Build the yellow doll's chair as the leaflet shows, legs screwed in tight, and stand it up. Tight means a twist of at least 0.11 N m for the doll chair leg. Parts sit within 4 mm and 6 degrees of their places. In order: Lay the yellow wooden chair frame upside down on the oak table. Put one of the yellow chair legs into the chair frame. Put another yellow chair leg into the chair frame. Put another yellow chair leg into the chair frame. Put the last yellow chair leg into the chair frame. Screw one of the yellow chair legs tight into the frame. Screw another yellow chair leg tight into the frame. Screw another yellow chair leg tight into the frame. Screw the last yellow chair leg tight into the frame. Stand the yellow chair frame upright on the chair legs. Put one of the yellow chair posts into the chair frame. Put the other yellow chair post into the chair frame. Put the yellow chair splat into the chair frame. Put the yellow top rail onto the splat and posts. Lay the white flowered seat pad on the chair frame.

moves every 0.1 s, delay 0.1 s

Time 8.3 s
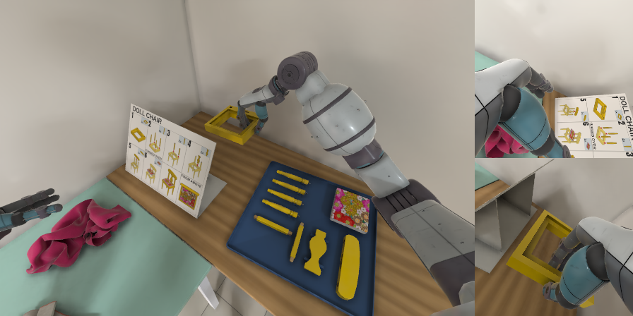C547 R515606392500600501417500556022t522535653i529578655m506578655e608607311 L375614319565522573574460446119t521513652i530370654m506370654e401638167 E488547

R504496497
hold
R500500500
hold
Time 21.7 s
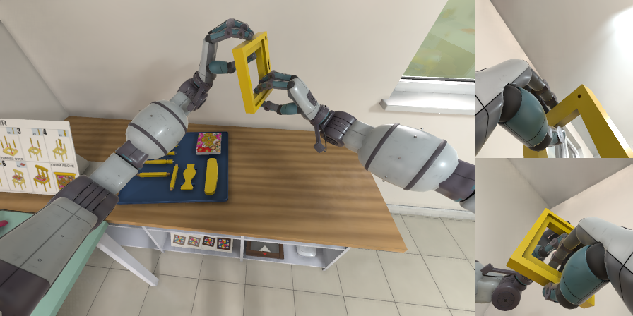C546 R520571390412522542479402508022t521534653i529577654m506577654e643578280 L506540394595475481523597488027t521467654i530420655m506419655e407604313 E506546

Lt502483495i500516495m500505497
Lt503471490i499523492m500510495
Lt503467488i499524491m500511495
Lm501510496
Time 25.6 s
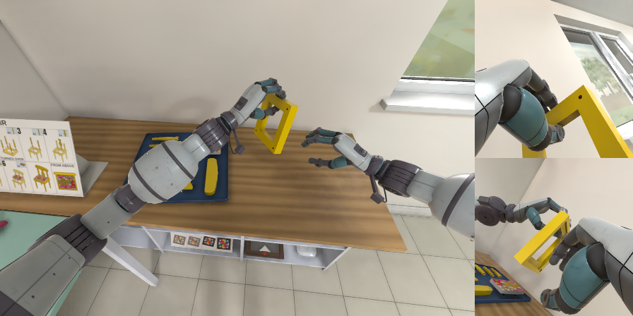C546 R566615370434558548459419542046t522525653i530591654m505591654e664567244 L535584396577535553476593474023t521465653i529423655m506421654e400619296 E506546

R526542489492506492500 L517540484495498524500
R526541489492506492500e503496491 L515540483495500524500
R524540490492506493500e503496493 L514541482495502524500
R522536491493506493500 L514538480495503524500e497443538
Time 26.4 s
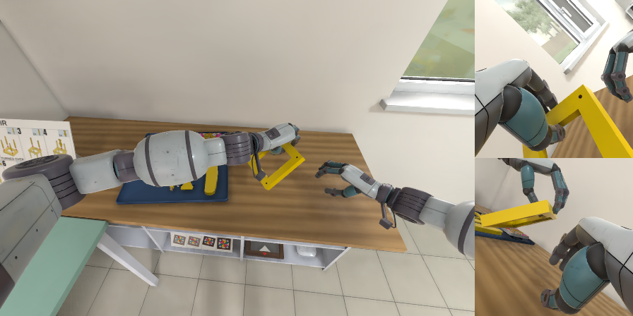C546 R585646363453577543454437562046t522525653i530591654m505591654e666566237 L546620381539580547424556467023t522465653i529423654m506422653e394585319 E506546

L508531476495513521500e524443531
L507530475495515520500
L505527475495516519500
L504526475494517517500
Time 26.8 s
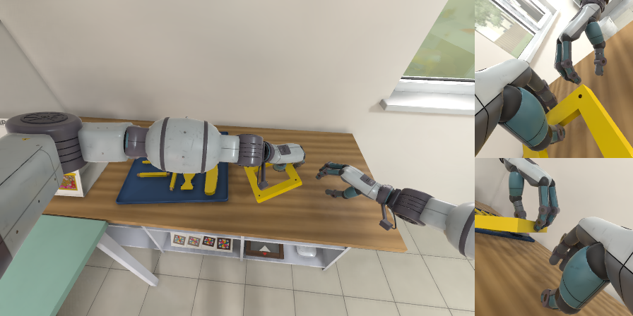C546 R585647362454578543454438563046t522525653i530591654m505591654e667566237 L548635370521591537407529479023t522465653i529423655m506422653e403565331 E506546

L504525475494518516500
L504525477495517515500
L504525483496512512500e547458513
L503525489497508508500e537478508
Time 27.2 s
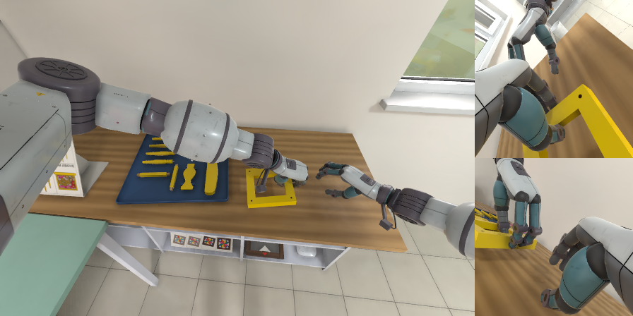C546 R585646363454578543454438563046t522525653i530591654m505591654e667566237 L549647360507596528400507502023t522465653i529423655m506422653e419543339 E506546

R500500500 L502520494e522493504
L501513497e511501502
Le504502501
L500501499500500501500
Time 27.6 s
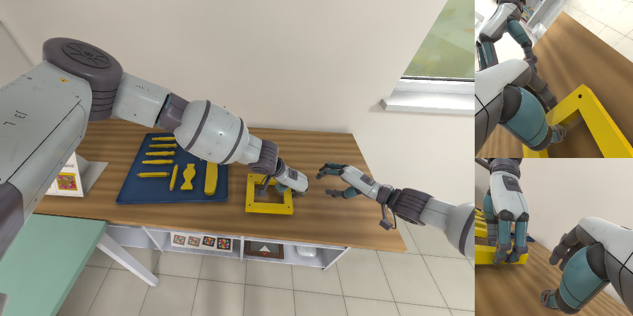C546 R585647362454578543454438563046t522525653i530591654m505591654e666566237 L549656357503597525400501509023t522465653i529423655m506422653e428539341 E506546

hold
hold
hold
Lt502467488m500508498
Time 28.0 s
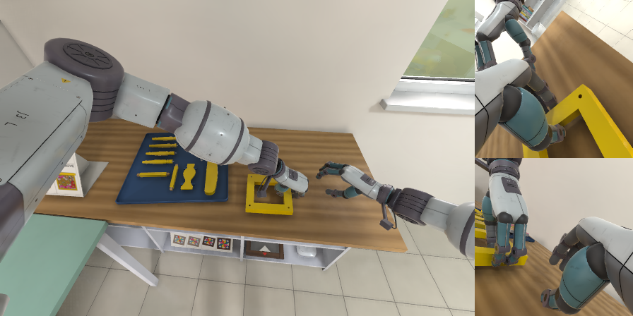C546 R585646362454578543454438563046t522525653i530591654m505591654e666566237 L549656357503597525400500509023t522465653i529423655m506422653e428539341 E506546

L501500500
L501502500500500502500
L501506500499500503500
L501509500499500503500
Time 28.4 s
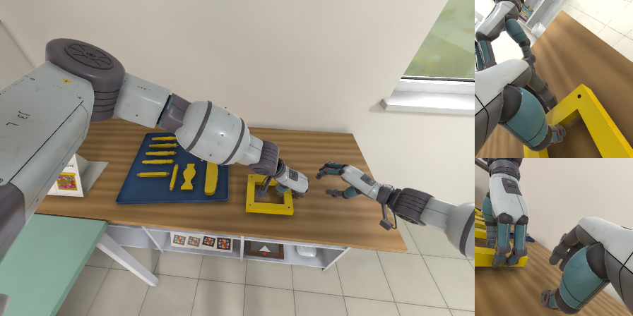C546 R585646362454578543454438563046t522525653i530591654m505591654e667566236 L550657357502597525400500509023t522465653i529423655m506422654e430539341 E506546

L501509500499500503500
L500508500
L500505500500500502500
L499504499
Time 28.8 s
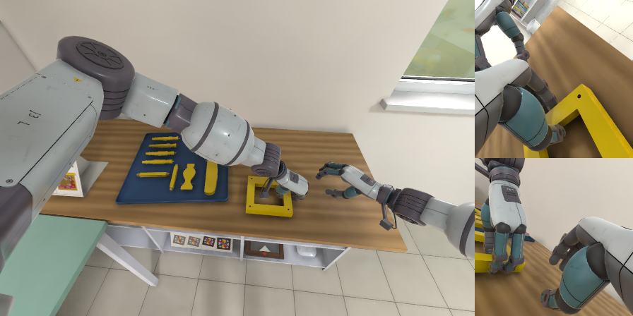C546 R585646362454578543454438563046t522525653i530591654m505591654e666566236 L550661357499597523400497509023t521465653i529423654m506422654e433539342 E506546

L500501500t501483495i500512496m500504498
Lt499500500i500501500m500500501
Lt500501500i500499500m500499500
Lm500499500
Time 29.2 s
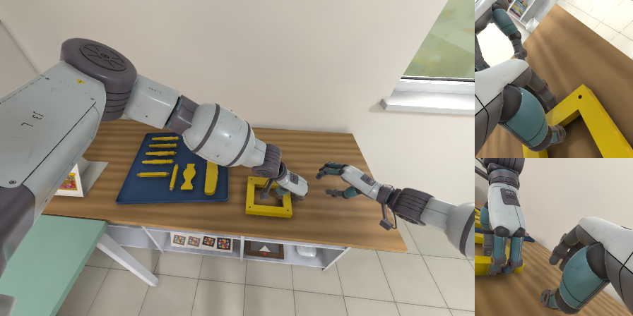C546 R585646362454578543454438563046t522525653i530591654m505591654e667566237 L550662357498597524400496509024t521467653i529422655m506422654e434540342 E506546

Lt500500499i500499500m500499500
Li500499500m500499500
Lt500504500i500495500m500495500
Lt500507500i500490500m500491500
Lt500509500i500487499m500489500
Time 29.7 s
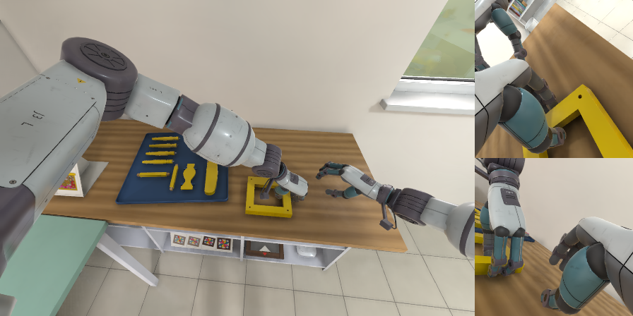C546 R585646362454578543454438563046t522525653i530591654m505591654e667566237 L549662357498597524401495509032t521470653i529418655m506417654e435539342 E506546

Li501488499m500491500
Lt500503500i501492500
Li501499500
hold
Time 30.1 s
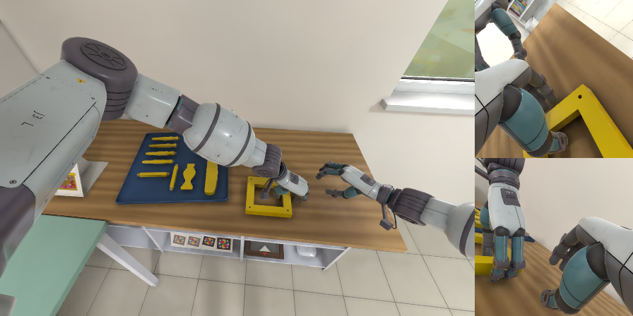C546 R585646362454578543454438563046t522525653i530591654m505591654e667566237 L549662357498597524401495509051t521478653i530405654m506407654e435539342 E506546

Li500502500
hold
Li500501501
hold
L500498499
L500493498501501501500
L500484496
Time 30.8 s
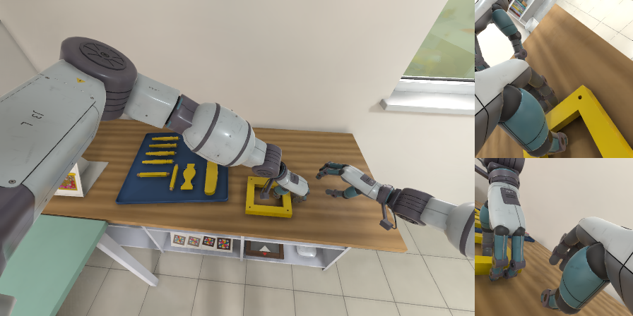C546 R585646362454578543454438563046t522525653i530591654m505591654e667566237 L549661356498597524401495509050t521478653i530407655m506407654e434539342 E506546

L501475494
L501474493
L501480495
L500488497
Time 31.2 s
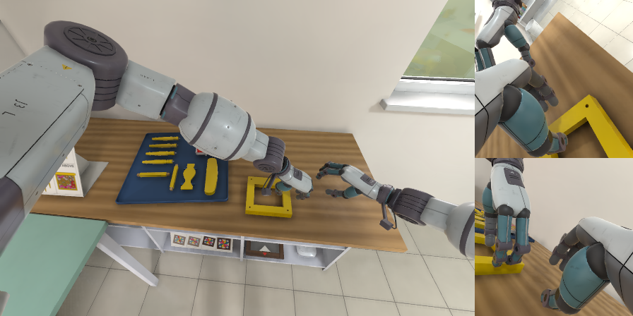C546 R585646362454578543454438563046t522525653i530591654m505591654e667566237 L550652354497597525401495510050t521478653i530407655m506407654e433533342 E506546

hold
hold
hold
hold
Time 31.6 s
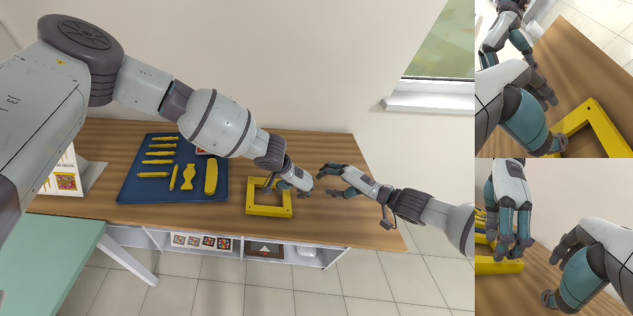C546 R585646362454578543454438563046t522525653i530591654m505591654e666566237 L550650354497597524401495510050t521478653i530407655m506407654e432531341 E506546

Lt500501501i499498500m500501500
Lt500508502i498489502m500511496
Lt500521502i495480502m501527476
Lt500530499i493471498m502536453
Lt501525498i494475496m503525447
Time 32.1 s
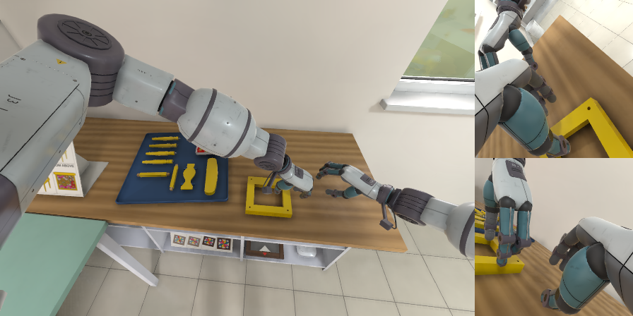C546 R585646362454578543454438563046t522525653i530591654m505591654e667566237 L550650354497597524401495510062t521492655i527391657m506428639e432531341 E506546

Lt500517497m502510466
hold
Lm500501496
hold
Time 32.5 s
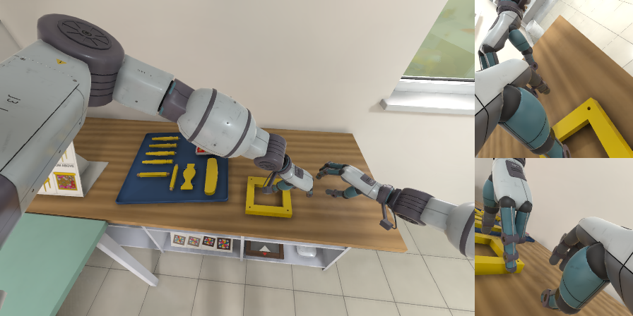C546 R585646362454578543454438563046t522525653i530591654m505591654e667566237 L550650354497597524401495510085t521513652i522371653m509445595e432531341 E506546

Lm500500498
hold
L497500501500499500500t500492502i499509502
L490500504500497499500t500489502i499513502
L479500508499494498500t500487501i500514501
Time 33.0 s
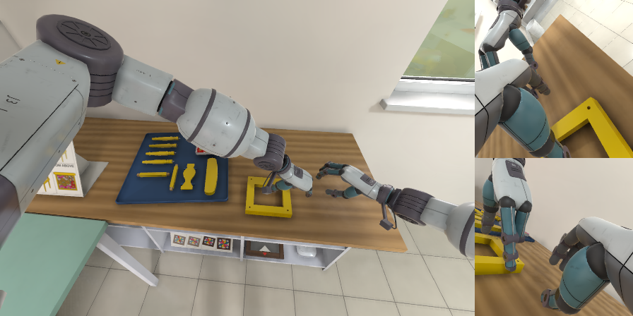C546 R585646362454578543454438563046t522525653i530591654m505591654e666566237 L549650354497597524401495509079t521510653i521376654m509445593e431531341 E506546

L464500514497489497500t500489500i500511500e458509492
L454499518496485495500t500491500i500510500e446513487
L449499520496483494500t500491500i500510500e440516483
L447500519495482494500t500490500i500511500
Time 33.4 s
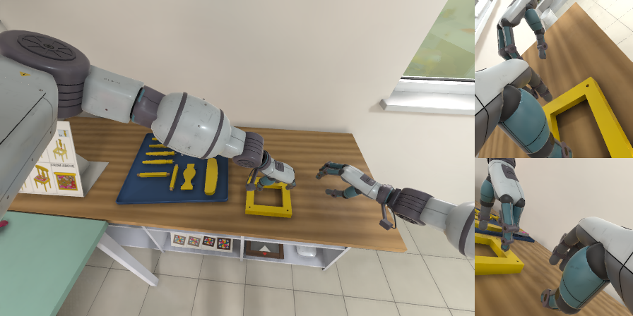C546 R585647363454578543454438563046t522525653i530591654m505591654e666566237 L534650360499598520400500492057t521496654i521392655m509445593e415536338 E506546

L447500520495482495500t500490500i500511500
L448498521496482495500t500490500i500511500
L447500520496483495500t500491500i501511500e451511473
L447500519495483494500t500491500i501511500e456508473
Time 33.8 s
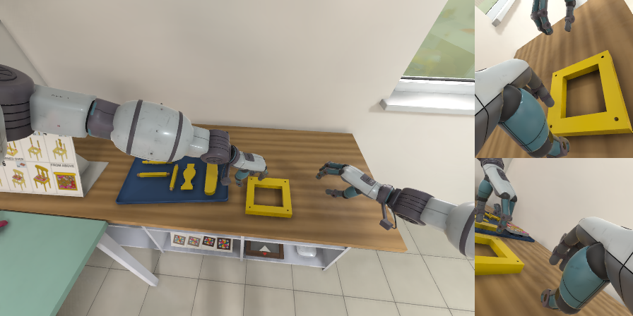C546 R585646362454578543454438563046t522525653i530591654m505591654e666566237 L511649368502599513406506466038t521484654i521405655m509445593e391542328 E506546

L447499520496482494500t500491500i501511500e458506472
L447500520496482495500t500490500i500505500e461507471
L448499520496482495500t500490500i501505500e464506471
L448499520495482495500t500499499
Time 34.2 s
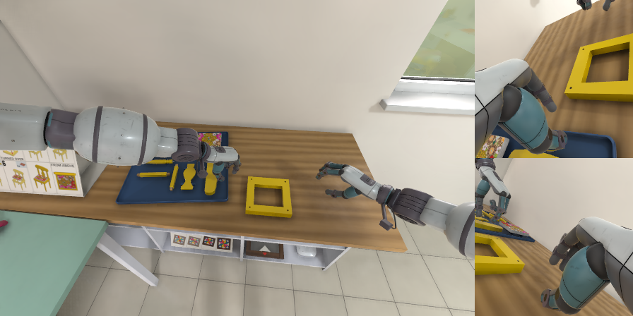C546 R585647363454578543454438563046t522525653i530591654m505591654e667566237 L489649376508599508419511443022t521473654i523416655m509445593e373545317 E506546

L447500520495482495500t501490497i502515497m500500498
L447498521496483494500t500498500i500501500m499500500
L447500519496483494500t500497501m500500501
L446500519496482495500t499500501m500500501e479500477
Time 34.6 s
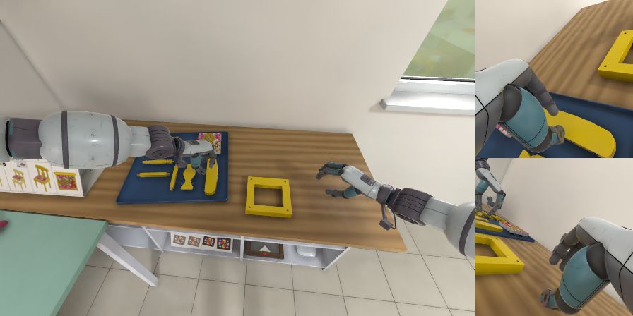C546 R585647363454578543454438563046t522525653i530591654m505591654e666566237 L467649384515599503437512423011t522466653i524424654m508445592e361547305 E506546

L447499519495482495500t500494499i500506499m500500499
L447499520495482495500t500498500i500499500m500501500
L447499520496482495500m500500501
L447500519496482495500m500500501e488499483
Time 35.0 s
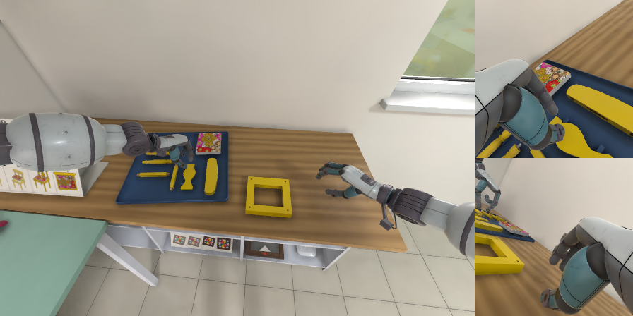C546 R585646362454578543454438563046t522525653i530591654m505591654e666566237 L445648392522598501460510409009t522464653i524422654m508446593e353546295 E506546

L447500519496482495500e490497486
L447499520496482495500
L447502518495483495500
L452502518496484495500
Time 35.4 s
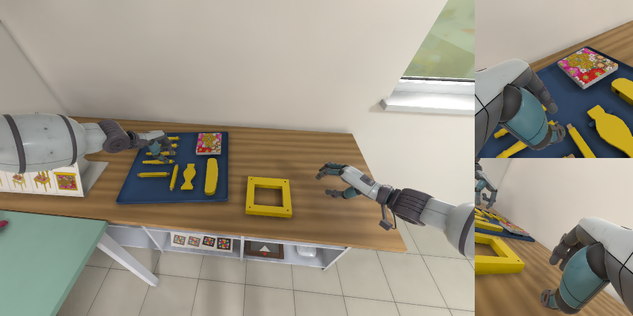C546 R585647362454578543454438563046t522525653i530591654m505591654e666566237 L423648400530596501486506401012t521465653i523419655m508446593e348546289 E506546

L460509514497487496500e498501497
L473514509498491498500
L487514506499495500500
L496511503
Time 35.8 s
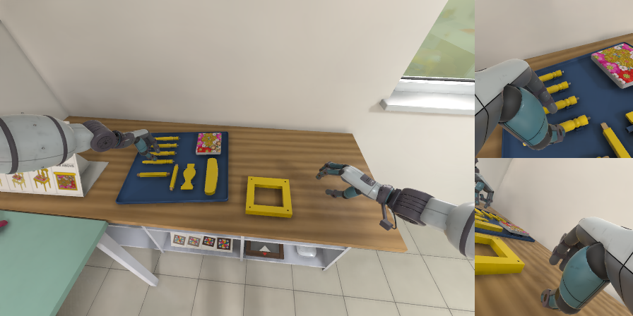C546 R585646362454578543454438563046t522525653i530591654m505591654e667566237 L408652405534594502503501400012t521465653i523419655m508446593e347546287 E506546

hold
hold
L499500499500500500500
hold
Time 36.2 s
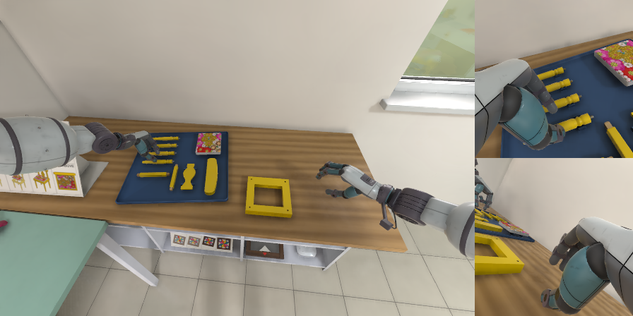C546 R585646362454578543454438563046t522525653i530591654m505591654e667566237 L408654406534594502503501400012t521465653i523419655m508446593e347548288 E506546

hold
L501502501
L500505500
L500509500
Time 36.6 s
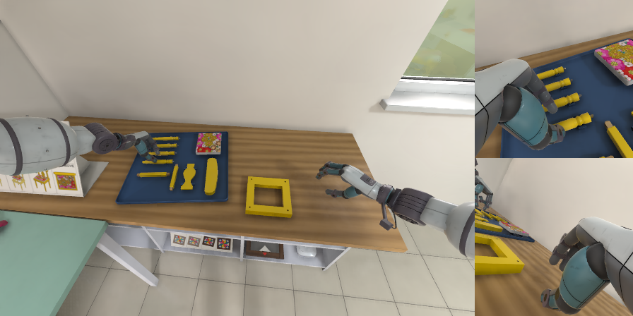C546 R585646362454578543454438563046t522525653i530591654m505591654e667566237 L408654406534594502503501400012t521465653i523419655m508446593e348548288 E506546

L499513499
L500515499501499499500
L500515500
L500511500
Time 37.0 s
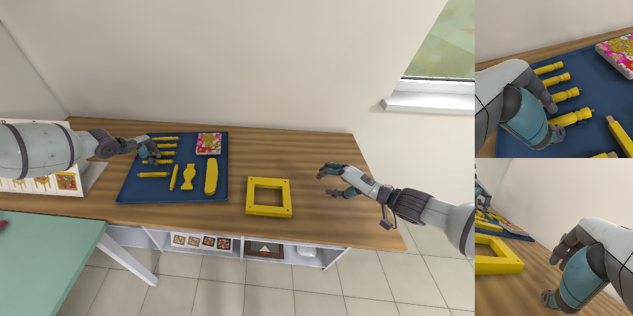C546 R585646362454578543454438563046t522525653i530591654m505591654e667566237 L407660405535594503504502400012t521465653i523419655m508446593e348550289 E506546

L500506500
L500504500
hold
hold
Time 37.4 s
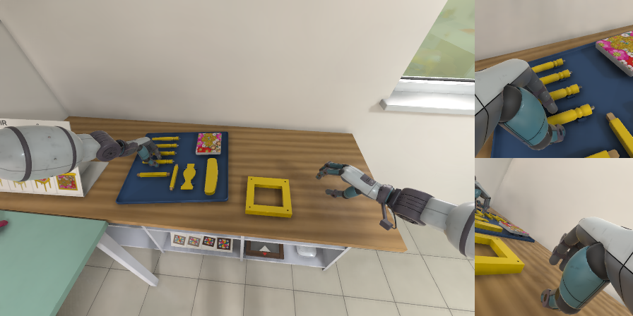C546 R585646363454578543454438563046t522525653i530591654m505591654e666566237 L407662406535594503504502400012t522464653i523419655m508446593e349552290 E506546

Lt500496500i500503500
Lt499495500i500504500
Lt499494500i500505500
Lt499494500i500505500
Lt500493499i501505500
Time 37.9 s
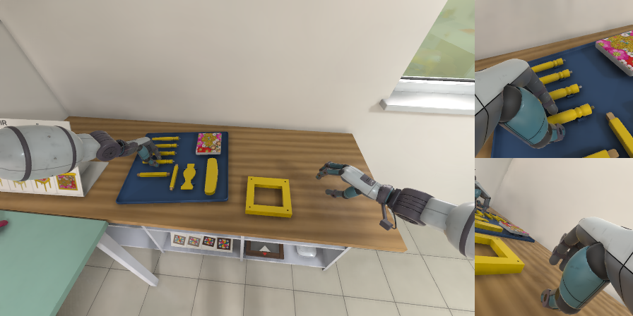C546 R585646363454578543454438563046t522525653i530591654m505591654e666566237 L407661405535594503504501400008t522463654i524423655m508446593e349552290 E506546

Lt500492499i501505500
Lt500491499i500500499
Lt500494498i500502499
Lt500491497i500505498m500500498
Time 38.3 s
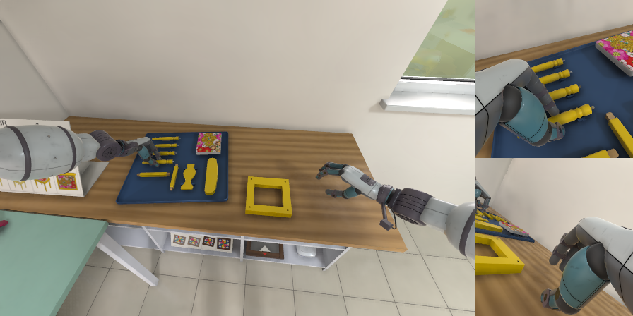C546 R585646363454578543454438563046t522525653i530591654m505591654e666566237 L407661405535594503504501400006t522462655i524426655m508446593e349551290 E506546

Lt500488496i501510498m500501496
Lt501487497
Lm500500496
Lm500500496
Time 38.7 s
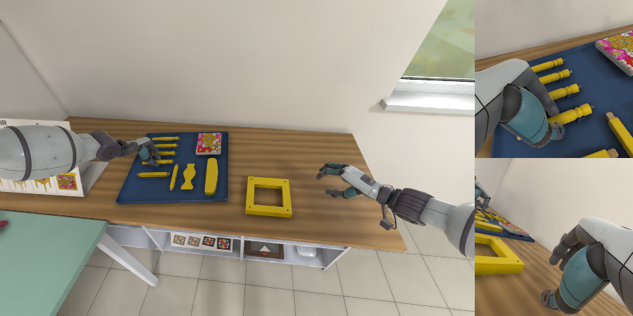C546 R585646363454578543454438563046t522525653i530591654m505591654e666566237 L407661405535594503504501400004t522462654i524428655m508446590e349551290 E506546

Lm500500496
Lm500500496
L500501501
L500495501500501501500m500500496
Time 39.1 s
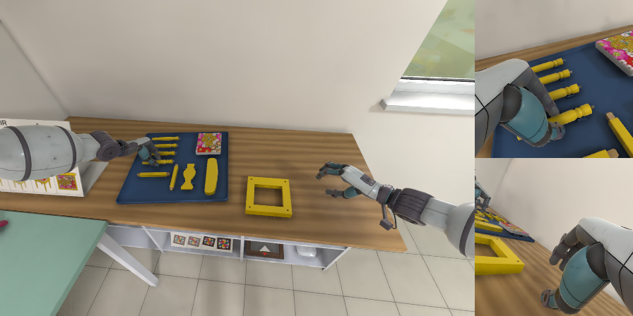C546 R585646363454578543454438563046t522525653i530591654m505591654e666566237 L407661405535594503504501400004t522462654i524428655m509446585e349551290 E506546

L501485501
L502475500t500490497i501507497m500500496e495487494
L510473496503503502500t501493498i501505498m500499498
L522476493507507505500t501494499i501504499m500499500
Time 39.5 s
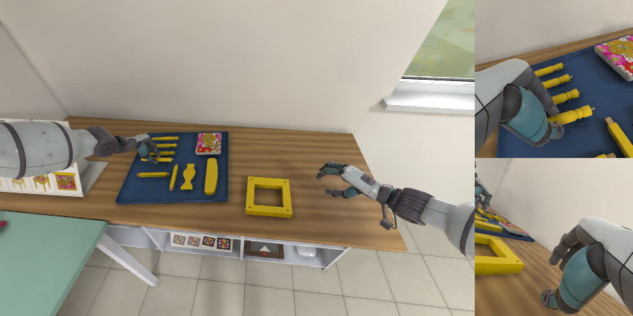C546 R585646362454578543454438563046t522525653i530591654m505591654e667566236 L408656405534594502504501400003t521460654i524427655m509446581e348549288 E506546

L536486489510511507500m500499502
L546491488513514508500
L551493487515515509500i501506498m500500502
L553493486517516510500t502494498i501507498
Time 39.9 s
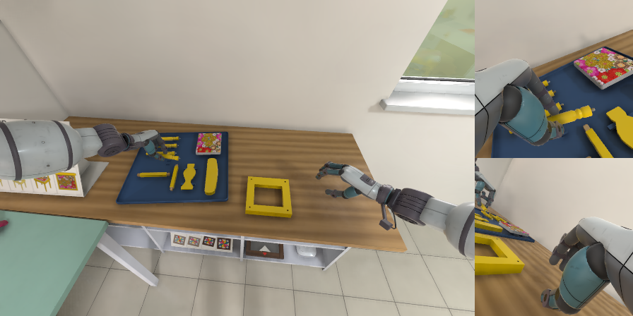C546 R585647363454578543454438563046t522525653i530591654m505591654e666566237 L421649402526596511488515402004t521460654i524426655m509445582e346551285 E506546

L554493485517517510500t502493498i501508498m500500499e505519502
L555494485517517510500t502491497i501508497m500500498e507518506
L556493486517517510500t501492498i500507498m500500497
L554496484516517511500t501493498i500506498m500500499
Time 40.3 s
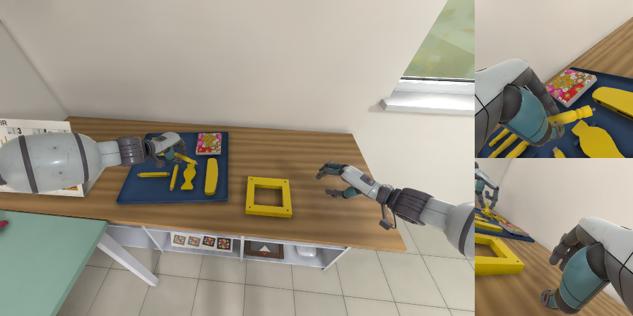C546 R585646363454578543454438563046t522525653i530591654m505591654e667566237 L443645397516594529462533414004t521460654i524427655m509445581e348559286 E506546

L554494485516517510500t501494499i500505499
L553495485516517510500t502495499m500500501e515517513
L554496485517517510500t502494498i501506498m500500502e517516515
L553495486517517510500t502495499i501505499
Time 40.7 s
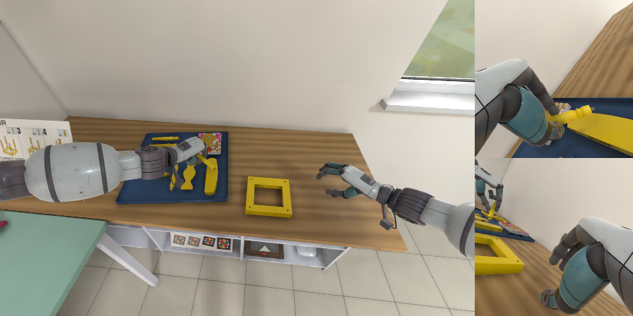C546 R585646363454578543454438563046t522525653i530591654m505591654e667566237 L466643391511587547437543435004t521460654i524426655m509445580e353566291 E506546

L554496485516517510500t501494498i501506498
L553495485516516511500t501492498i501507498
L553495485516517511500t501491498i501508498m500500499e523509522
L553495485516517510500t501490498i501508498m500500498e524506524
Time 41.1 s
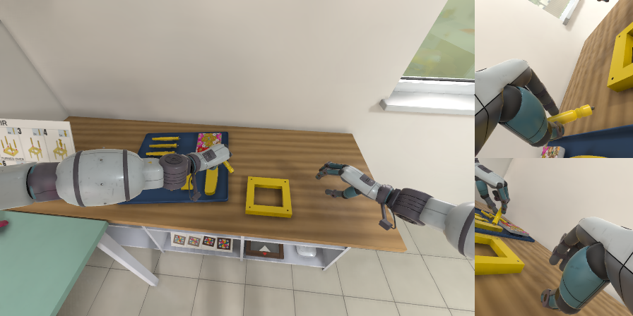C546 R585647363454578543454438563046t522525653i530591654m505591654e666566237 L488641386511575565418544464004t522460653i524427655m509445582e361573298 E506546

L552495486516517510500i501509497m500500497e526504525
L552495486516517511500t501490497i501510496e528502525
L552495487516517511500i502510497e531499526
L552495487516517510500t502489497m500499499e533496527
